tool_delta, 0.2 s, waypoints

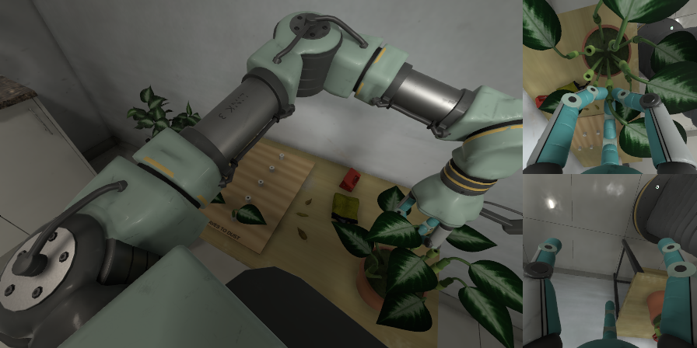R 474 500 -182, 0 100 0, -65 0 76, 142, tips 0 -82 147, 71 41 147, -71 41 147. L 307 403 222, 0 100 -2, -19 -2 -98, 7, tips 0 12 146, 11 -6 146, -9 -5 146. Base. Head 40 46. Camera 700, 0 72 69, 100 0 0

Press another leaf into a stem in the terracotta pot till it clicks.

R500501499500500499500 L500500514501501500493t500489494i485509491m514507491 B500500500
